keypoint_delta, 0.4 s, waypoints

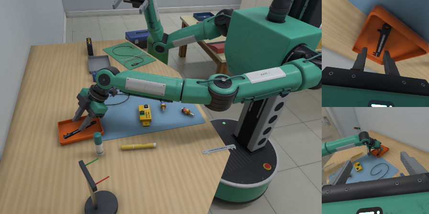R -122 331 1031, -29 24 -93, -96 0 30, 110. L -264 613 613, -54 81 -25, 65 20 -73, 37. Camera 648, 3 65 76, 100 -5 0

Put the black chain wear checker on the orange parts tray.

R500500500501499500501499500 L528423513528508468472490531
